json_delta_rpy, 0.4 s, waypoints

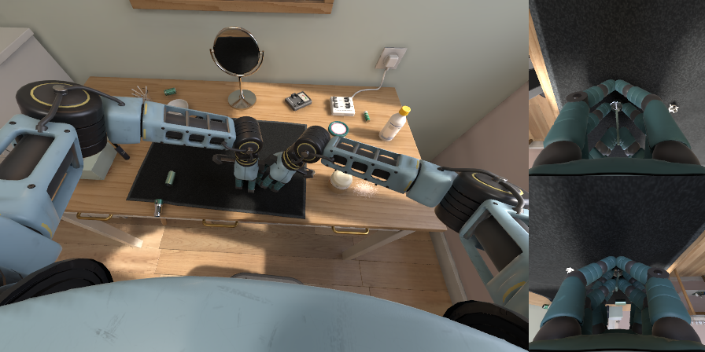R 434 36 37, 0 49 -87, -100 0 0, 0, tips 19 -7 131, 19 6 130, -19 8 131, -19 -8 131. L 432 93 20, 0 7 -100, 100 0 0, 0, tips 19 4 132, 19 -8 133, -19 -16 131, -19 16 131. Base. Head 6 60. Camera 120 7 618, 49 5 -87, 10 -100 0

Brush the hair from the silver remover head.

{"right": {"position": {"x": 2.4, "y": -5.7, "z": -0.9}, "thumb": {"thumb_x": 0.0, "thumb_y": 2.0, "thumb_z": -0.7}, "index": {"index_x": 0.0, "index_y": -3.3, "index_z": -1.4}, "middle": {"middle_x": 0.0, "middle_y": -4.5, "middle_z": -1.3}, "ring": {"ring_x": 0.0, "ring_y": 4.7, "ring_z": -1.4}}, "left": {"position": {"x": 0.0, "y": -0.2, "z": -0.4}, "thumb": {"thumb_x": 0.0, "thumb_y": -7.6, "thumb_z": -3.4}, "index": {"index_x": 0.0, "index_y": 10.5, "index_z": -4.5}, "middle": {"middle_x": 0.0, "middle_y": 6.4, "middle_z": -2.0}, "ring": {"ring_x": 0.0, "ring_y": -7.0, "ring_z": -2.3}}}
